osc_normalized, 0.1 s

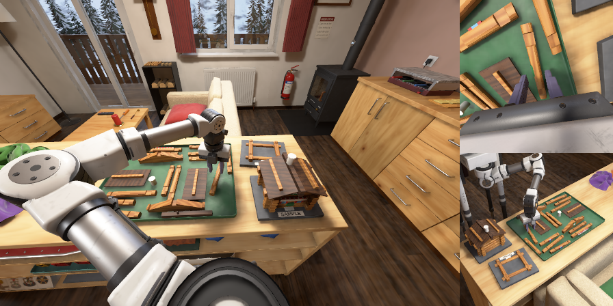R 675 47 60, -1 0 -100, -18 -98 0, 35. Base. Camera 254 -1 530, 74 -1 -67, -2 -100 0

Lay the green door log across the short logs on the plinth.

[0.002, -0.001, -0.044, 0.000, 0.000, 0.000, 0.37, 0.000, 0.000, 0.000]
